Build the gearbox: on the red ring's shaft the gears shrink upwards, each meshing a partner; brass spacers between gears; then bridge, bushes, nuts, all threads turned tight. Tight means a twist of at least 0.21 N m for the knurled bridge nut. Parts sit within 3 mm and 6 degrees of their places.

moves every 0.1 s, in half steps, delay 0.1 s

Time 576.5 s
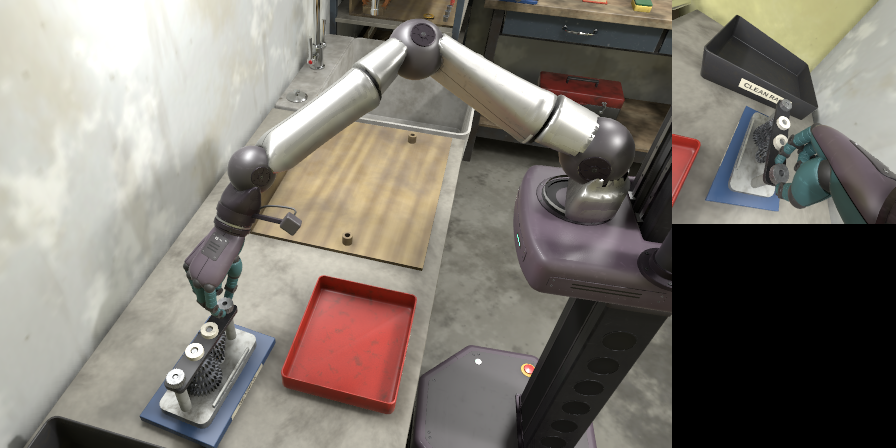C543 R454678392500600500441500419011t508527625i521562625m507545570r490541562l478541556e535599467

Rt511513497
Rt506514496
Rt503509498i499493498
Rt502500499i499501499
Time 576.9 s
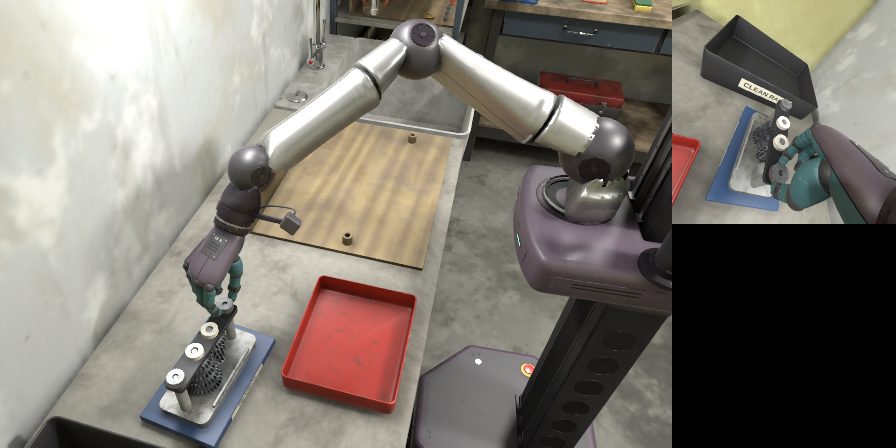C543 R454678392500600500441500419013t512526625i516564625m507545570r490541562l478541556e535599467

Rt502496500i499506500
hold
hold
hold
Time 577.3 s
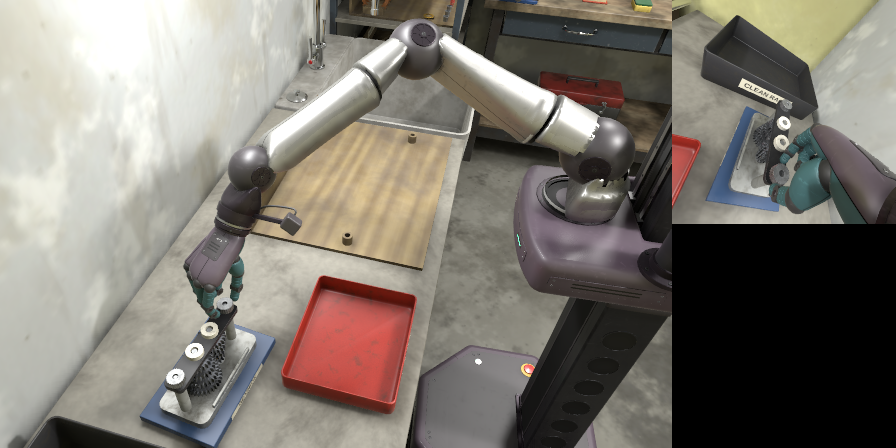C543 R454678392500600500441500419020t514522625i515569625m507545570r490541562l478541556e535599467

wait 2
Rt501501499i500501500m500500502r500500502l500499501
Rm499500502r500498503l501498503
Rt501503500i500500501m499499504r500499503l501499503
Rt500504500i500496500
Rt500504500i500495500l500500501
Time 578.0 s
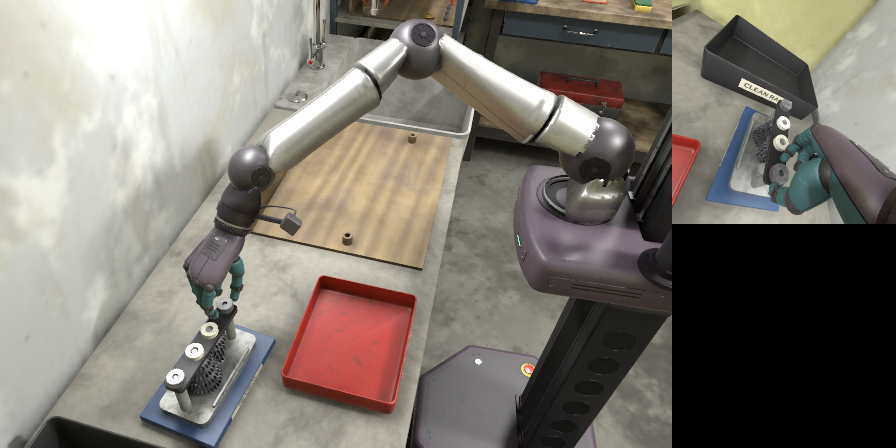C543 R454678392500600500441500419017t515525624i515570626m506543574r490540566l479539559e535599467

Rt500499500i500494500
Rt500499500i500495500
Ri500494500
Rt500505499i500496498m500500499
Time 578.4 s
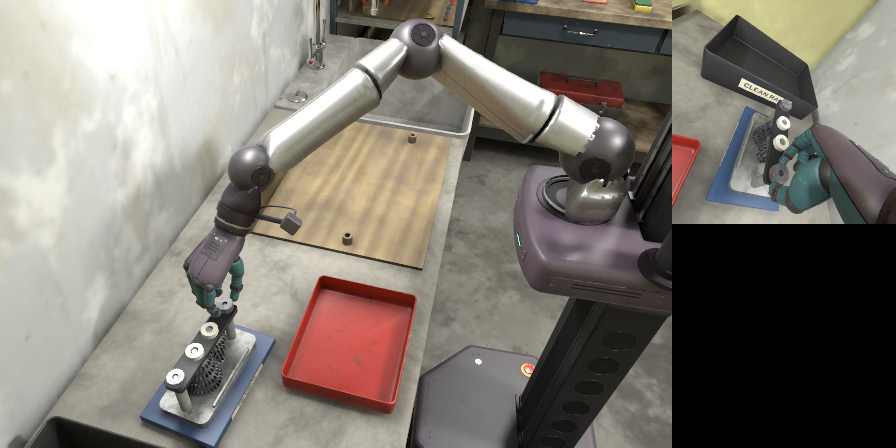C543 R454678392500600500441500419015t515524624i515564626m506543574r490540566l479539560e535599467

Rt501510498i501492497m500500497r500500498l500500498
Rt501513497i502489496r500500497l501500497
Rm500500497
Rm500500497r500500497l501501497
Rm500500497r500500497
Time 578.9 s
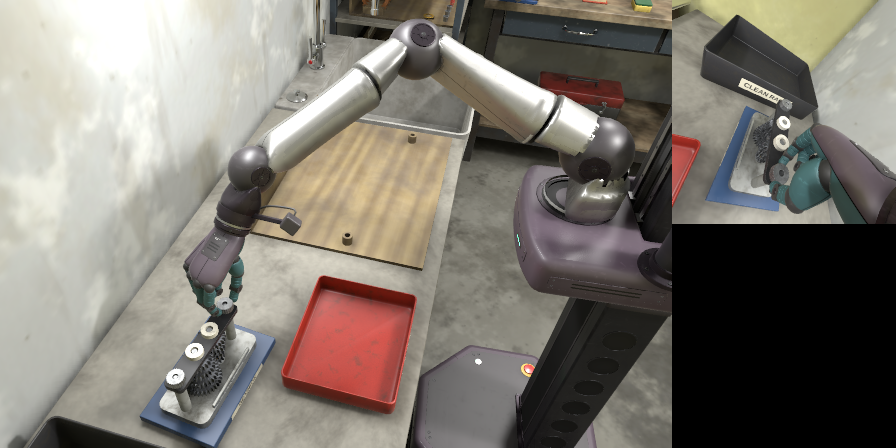C543 R454678392500600500441500419013t515526624i516564625m506544571r490540563l479539557e535599467

Rm500500497r500500497l500500498
Rm500500497r500500497l500500498
hold
Rm500500497r500501497l500501498
